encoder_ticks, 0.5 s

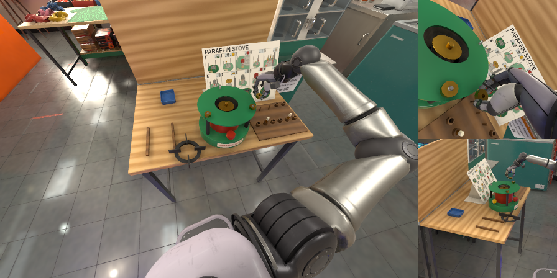R joints 146 87 49 95 -85 -67 -1, 485 -402 193, 1 0 -100, 99 15 1, 18, tips 13 20 104, 20 50 106, 5 52 106, -8 37 47. Torso joints 707. Base. Head -22 55. Camera 117 -30 561, 53 -21 -82, -38 -93 0
3709,3035,2607,3130,1076,1282,2036,18,13,20,104,20,50,106,5,52,106,-8,37,47,707,0,0,2048,1796,2675

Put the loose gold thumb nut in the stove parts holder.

3649,3321,2656,3185,980,1267,1837,3,14,38,99,18,41,102,5,43,102,-8,37,47,707,0,0,2048,1797,2674
